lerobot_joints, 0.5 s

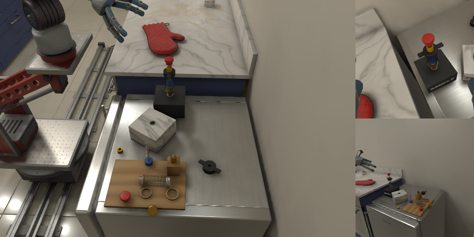R joints 38 -10 142 104 21 -15, 685 -212 334, 81 -19 -56, -36 -91 -21, 126, tips 18 -74 147, 18 74 147, -18 74 147, -18 -74 147. Torso joints 442. Base. Camera 880 -1089 746, -3 71 -70, 100 5 0
{"j1.pos": 37.9, "j2.pos": -10.1, "j3.pos": 142.1, "j4.pos": 104.5, "j5.pos": 21.3, "j6.pos": -15.1, "grip.pos": 100, "thumb_x.pos": 18.4, "thumb_y.pos": -73.8, "thumb_z.pos": 146.7, "index_x.pos": 18.4, "index_y.pos": 73.6, "index_z.pos": 146.7, "middle_x.pos": -18.4, "middle_y.pos": 73.6, "middle_z.pos": 146.7, "ring_x.pos": -18.4, "ring_y.pos": -73.6, "ring_z.pos": 146.7, "t1.pos": 441.5, "forward.pos": 0.0, "left.pos": 0.0, "turn_left.pos": 0.0}

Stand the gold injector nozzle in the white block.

{"j1.pos": 38.0, "j2.pos": -10.1, "j3.pos": 142.1, "j4.pos": 104.3, "j5.pos": 21.4, "j6.pos": -14.9, "grip.pos": 100, "thumb_x.pos": 18.4, "thumb_y.pos": -73.8, "thumb_z.pos": 146.7, "index_x.pos": 18.4, "index_y.pos": 73.6, "index_z.pos": 146.7, "middle_x.pos": -18.4, "middle_y.pos": 73.6, "middle_z.pos": 146.7, "ring_x.pos": -18.4, "ring_y.pos": -73.6, "ring_z.pos": 146.7, "t1.pos": 441.5, "forward.pos": 1.2, "left.pos": -100.9, "turn_left.pos": 0.2}
